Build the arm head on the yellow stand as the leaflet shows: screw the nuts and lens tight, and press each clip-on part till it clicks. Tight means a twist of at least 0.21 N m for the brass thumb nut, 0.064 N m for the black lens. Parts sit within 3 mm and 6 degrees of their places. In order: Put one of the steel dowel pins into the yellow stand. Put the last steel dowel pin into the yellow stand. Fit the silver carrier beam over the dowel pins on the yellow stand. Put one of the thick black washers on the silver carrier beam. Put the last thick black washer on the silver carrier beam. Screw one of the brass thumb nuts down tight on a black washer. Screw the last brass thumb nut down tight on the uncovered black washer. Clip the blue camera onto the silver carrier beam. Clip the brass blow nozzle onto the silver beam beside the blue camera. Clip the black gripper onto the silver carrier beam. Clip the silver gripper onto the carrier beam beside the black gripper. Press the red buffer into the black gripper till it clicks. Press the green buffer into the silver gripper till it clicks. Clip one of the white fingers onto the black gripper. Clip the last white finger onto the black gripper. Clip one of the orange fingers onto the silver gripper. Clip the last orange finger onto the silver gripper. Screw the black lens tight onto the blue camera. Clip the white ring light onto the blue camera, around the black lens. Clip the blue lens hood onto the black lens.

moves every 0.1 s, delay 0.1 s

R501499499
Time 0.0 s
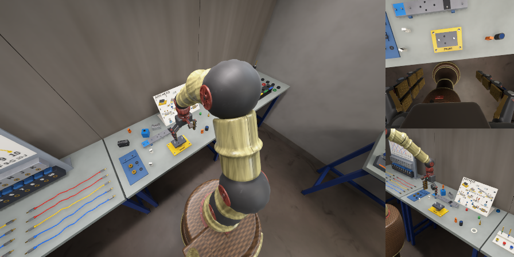C551 R485672376500600501583500555132e517537300

B502499500
B507496501
B513492503
R501499502 B520489504
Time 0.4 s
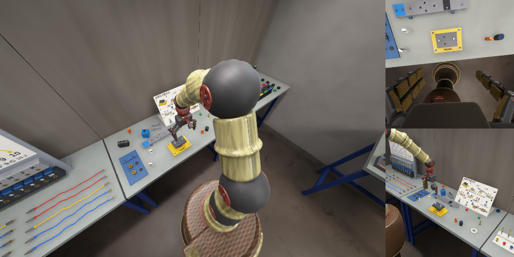C551 R485672376500600501583500555132e516537302

B527486505
B532482506
B536480507
B539479508
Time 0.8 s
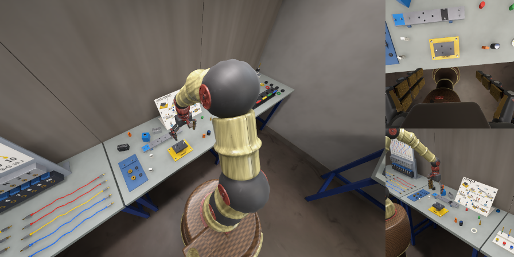C551 R485672376500600501583500555132e517537299

B540478508
B541477508
B540477508
B538479508
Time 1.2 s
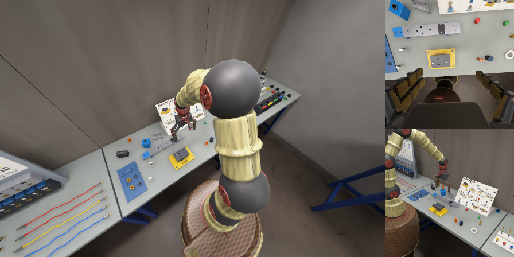C551 R485672375500600501583500555132e517537300

B535481507
B530483505
B524486504
B518490504
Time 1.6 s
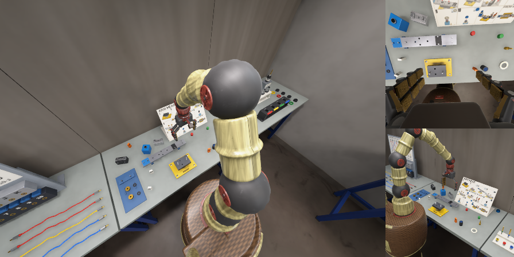C551 R485672375500600500583500555132e517537297

B512494503
hold
hold
hold
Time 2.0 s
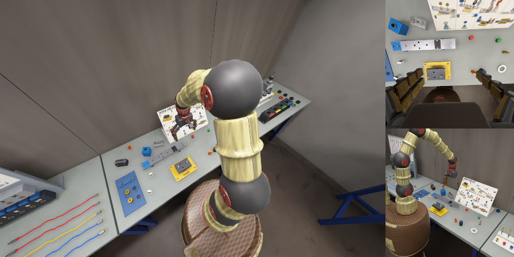C551 R485672375500600500583500555132e517537299

hold
hold
hold
hold
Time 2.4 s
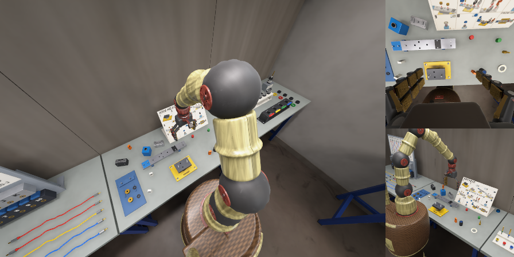C551 R485672376500600500583500555132e517537300

hold
R500499498500500500460
R492500494500500500460
R481503489500500500460
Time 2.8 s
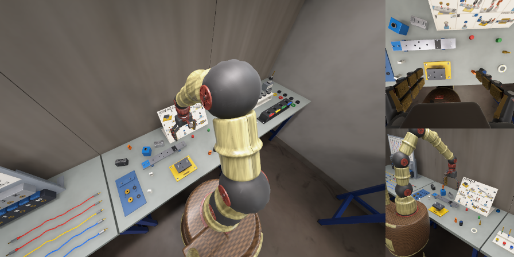C551 R483672375500600500583500555132e516537300

R467509482
R455516475500500501460
R447521471500500501460
R445523469500500501460
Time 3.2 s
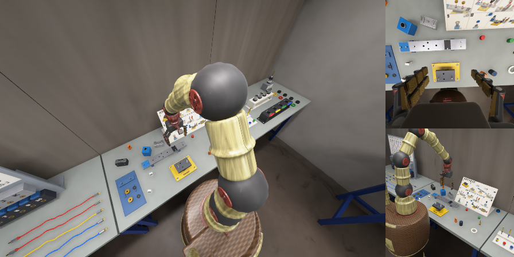C551 R466679366500600500583499555104e508539301

R444524470500499501460
R445525469500499501460
R445524470500500502460
R444524470500500502460
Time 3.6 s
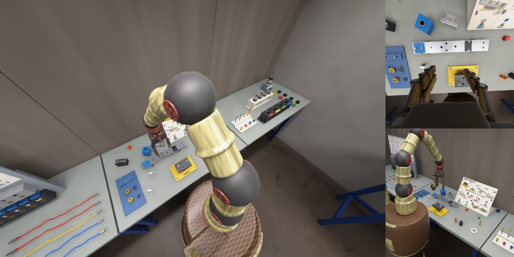C551 R442690353501600501583499555067e494545302

R445524469499500502460
R445524469499500502462
R444524470
R444524471
